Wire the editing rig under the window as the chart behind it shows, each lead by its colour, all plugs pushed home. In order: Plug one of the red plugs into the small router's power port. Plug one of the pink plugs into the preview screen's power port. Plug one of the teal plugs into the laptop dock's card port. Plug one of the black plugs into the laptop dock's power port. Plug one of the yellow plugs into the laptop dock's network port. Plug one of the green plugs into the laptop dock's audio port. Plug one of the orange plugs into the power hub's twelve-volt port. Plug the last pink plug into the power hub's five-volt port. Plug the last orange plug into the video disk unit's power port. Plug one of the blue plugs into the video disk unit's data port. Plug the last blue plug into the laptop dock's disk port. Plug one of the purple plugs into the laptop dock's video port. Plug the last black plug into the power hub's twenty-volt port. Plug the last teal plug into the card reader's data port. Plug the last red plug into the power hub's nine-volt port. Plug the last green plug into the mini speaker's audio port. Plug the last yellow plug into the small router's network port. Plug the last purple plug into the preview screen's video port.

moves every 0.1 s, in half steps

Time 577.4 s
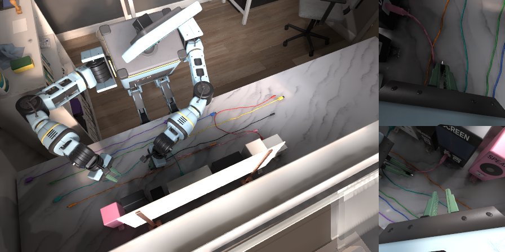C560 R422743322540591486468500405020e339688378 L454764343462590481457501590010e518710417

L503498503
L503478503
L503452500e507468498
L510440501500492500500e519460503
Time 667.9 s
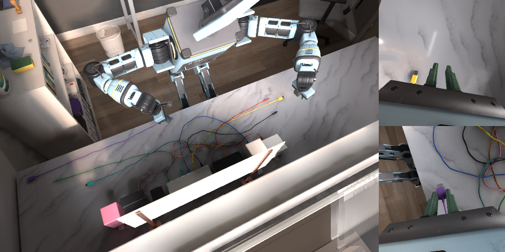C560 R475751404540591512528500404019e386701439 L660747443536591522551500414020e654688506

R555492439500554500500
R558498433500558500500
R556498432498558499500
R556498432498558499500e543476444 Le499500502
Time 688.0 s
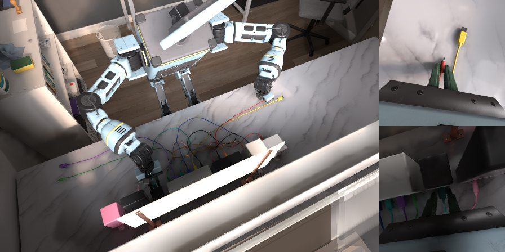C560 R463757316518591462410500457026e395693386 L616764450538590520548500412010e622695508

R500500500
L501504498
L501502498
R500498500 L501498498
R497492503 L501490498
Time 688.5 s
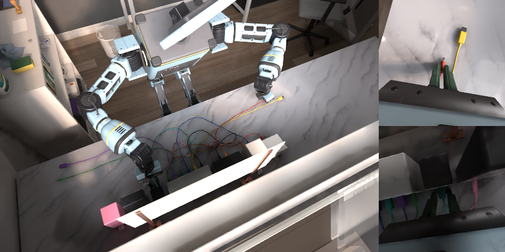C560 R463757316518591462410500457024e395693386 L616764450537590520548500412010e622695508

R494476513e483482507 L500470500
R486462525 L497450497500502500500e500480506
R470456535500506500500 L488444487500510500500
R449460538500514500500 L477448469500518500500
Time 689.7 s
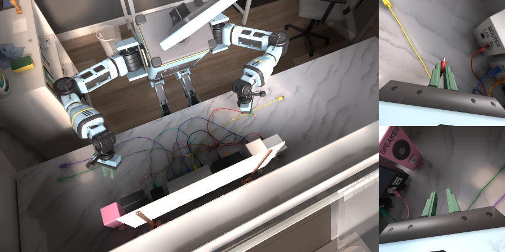C560 R407746325487591460405500532024e365692406 L584750411540591488469501405010e612686477

R372502501499554502500 L421498408499556502500e458494435
R372500501502556501500 L423500409499556502500e460502442
R372500501502556501500 L423500409499556502500e456500444
R374502502499554502500 L423500409499556502500
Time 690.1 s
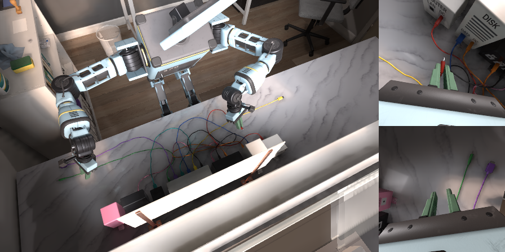C560 R379746325472591469427500568024e360695411 L567750391531591472433500426010e602686463

R372500501499554502500 L423498409497554500500
R375500503502554501500 L429502414497550500500
R388500504500548500500 L446506424500540500500
R406500501499540502500 L467510437500530500500e467510471
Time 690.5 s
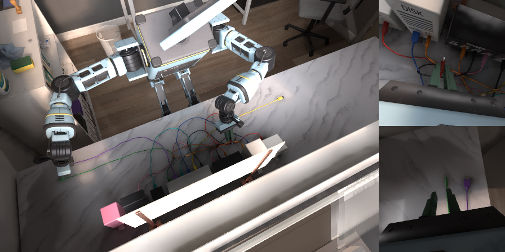C560 R353747326463591482457500590024e359696412 L553751374520591463412500453010e592689453

R439498500499528502500 L490516454499516502500
R469498499500514503500 L506518468
L509512481
R498500499 L505504491
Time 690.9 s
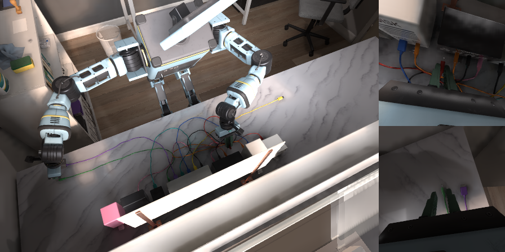C560 R347747326460591486466500594024e361696411 L553754368518591462410500457010e588691450

R500500500500500500500
hold
hold
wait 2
L502508494
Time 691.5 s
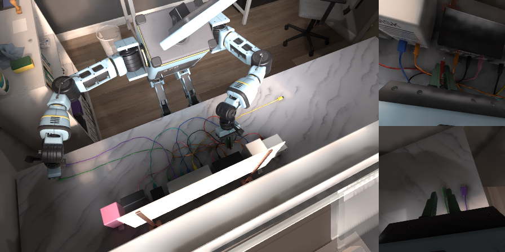C560 R347747326460591486466500594024e361696411 L553754368518591462410500457010e588691450

L506514490500502500500
L506518487
L507514485498500499500
L507510485
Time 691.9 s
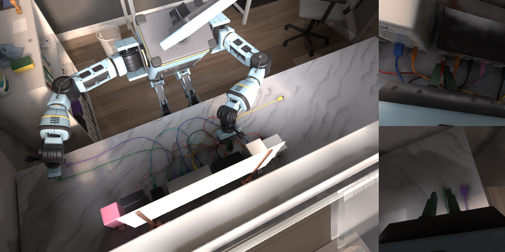C560 R347747326460591486466500594024e361696411 L555757365518591462410500457010e587694449

L506504487
L506500487
L505498488
L505498491
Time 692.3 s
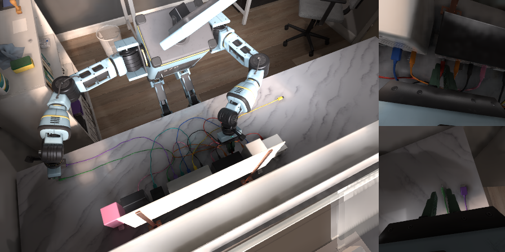C560 R347747326460591486466500594024e361696411 L556758363518591462410500457010e586695448

hold
hold
R500514500500500500494 L507498485
R498530499 L511498478
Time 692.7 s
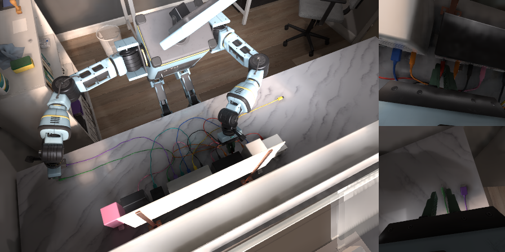C560 R347747326460591486466500594018e361696411 L556758362518591463410500457010e585695447

R498552496 L511498481
R501568496
R501566498 L504498495
R500550500 L502498501
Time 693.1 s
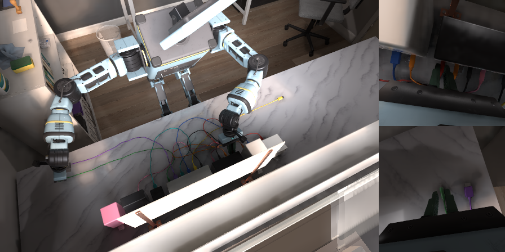C560 R347760326460591486466500594018e362698409 L557758361518591463410500457010e585695447

R500530500 L500498503
R500516500
R500506500
hold
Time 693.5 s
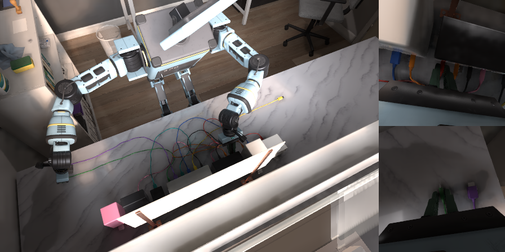C560 R347764325460591486466500594018e362699409 L557758361518591462410500457010e585695447

R499504502500500500500
hold
L500500500500500500500
hold
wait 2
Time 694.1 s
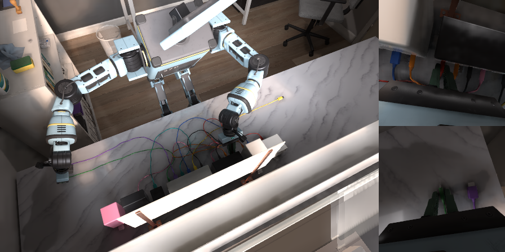C560 R347764325460591485466500594018e362699409 L557758361518591461410500457010e585695447

R500504500500500500482 L500500500500500500513
hold
hold
hold
hold
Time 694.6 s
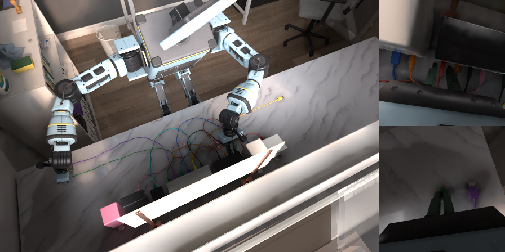C560 R347764325460590485466501594008e362699409 L557758361518591461410499457023e585695447

R499500502 L499496502
R499494502 L499492504
R502474501 L496480510
R503452500 L493468520501498498500
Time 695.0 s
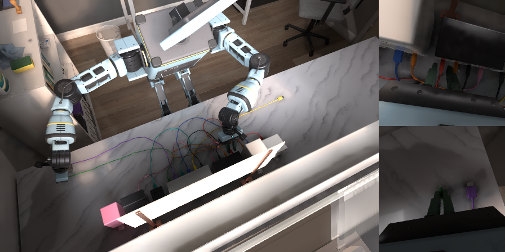C560 R347760325460591485466500594008e361699409 L556755363518590461410500457023e586694448

R513442498500492500500 L494460537501496498500
R526446494500482500500 L497458556500492500500
R550462491500468500500e496498505 L522468569500482500500e541468538
R570482486500456500500e493498505 L550482577502470501500e549474545
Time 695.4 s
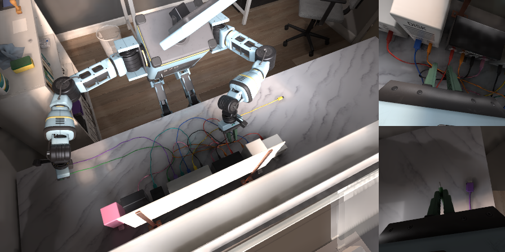C560 R355751324463591479450500587008e360697411 L558747375522590463414500448023e592688453

R583494484501448498500e495498503 L572494581502460501500e554486554
R588498484501446498500e498498499 L587500583500454500500e554492560
R591500486500444500500e503496497 L593502586500452500500e550496564
R592500485500444500500 L593500586502452501500e552498569
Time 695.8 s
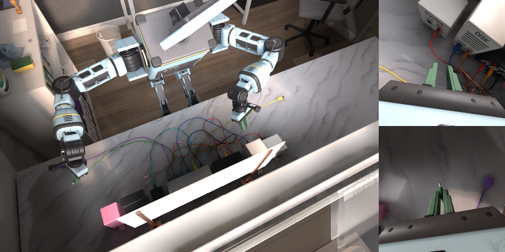C560 R374750320475590466419500559008e360697412 L577746393532590472436499423023e604686466

R591498484501444498500 L593502586503454500500e548500570
R591500484501442498500 L593504586503454500500e543502572
R592500485501442498500 L591500584501452498500e539502574
R591500486500444500500 L591500584501452498500e533506571
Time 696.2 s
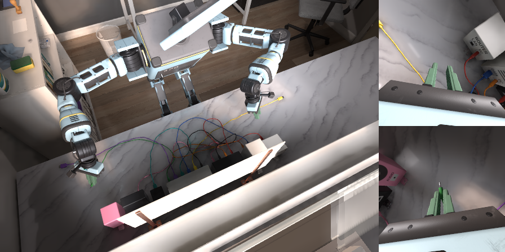C560 R392750317489591460403500525008e362696409 L594746410539591484463500407023e614686482

R590500488498444499500 L590502586500454500500e531508577
R590498488500444497500 L590500586500454500500e527508579
R590498488501444498500 L588498584501452498500e522512575
R588500487500446500500 L588500584503452500500e518514574
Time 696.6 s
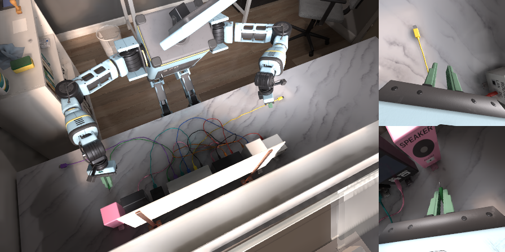C560 R414750314509591459403500478008e367694404 L616746431542591500502500400023e620688499

R577506482500456500500 L588502584502454501500e514514576
R561510479500468500500 L585502585500456500500e509514572
R539512476500480500500 L576500577501458498500e506512561
R524516476 L566498565501464498500e502508549
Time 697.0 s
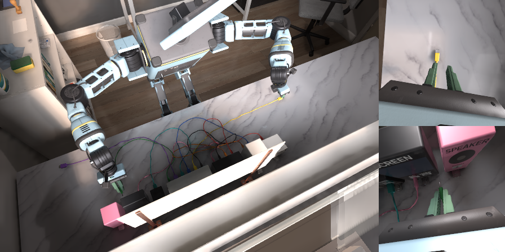C560 R426752310518591462410500457008e375693397 L633747448540591514534500406023e622691515

R511514481500498500500 L546500545500476500500
R504508490 L524500524500488500500
L509498508
L502500501501498498500
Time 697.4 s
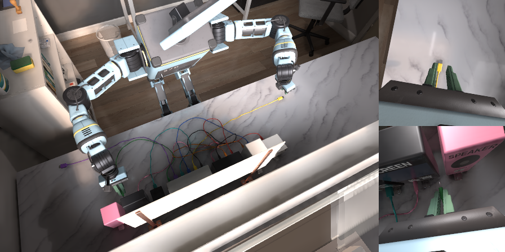C560 R427753308518591462410500457008e378694395 L638747453538591518542500409023e623692519

R500500500
hold
hold
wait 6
R488504492
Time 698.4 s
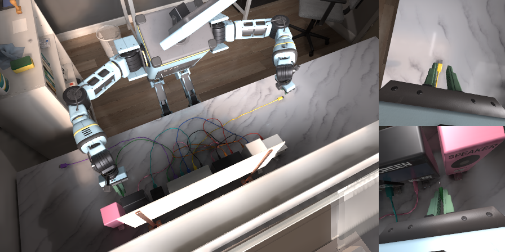C560 R427753308518591462410500457008e378694395 L638747453538591518542500409023e623692519

R476506482
R463510473
R457514468
R460512470498500499500
